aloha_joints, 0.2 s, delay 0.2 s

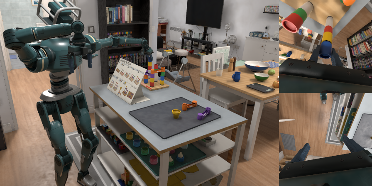R joints 130 39 -106 93 -59 98 -128, 443 -187 431, 0 0 -100, 0 100 0, 110. L joints 85 100 -98 35 92 -55 21, 133 920 216, 6 49 -87, -99 12 0, 35. Torso joints 474. Base. Camera 1402 -973 779, -55 75 -38, 80 60 1
[1.476, 1.747, -1.717, 0.614, 1.599, -0.954, 0.370, 0.32, 2.263, 0.684, -1.851, 1.632, -1.036, 1.715, -2.230, 1.00, 0.474, 0.000, 0.000, 0.000]

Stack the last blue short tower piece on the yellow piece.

[1.480, 1.741, -1.755, 0.604, 1.630, -0.938, 0.367, 0.22, 2.263, 0.684, -1.851, 1.631, -1.036, 1.715, -2.230, 1.00, 0.474, 0.000, 0.000, 0.000]
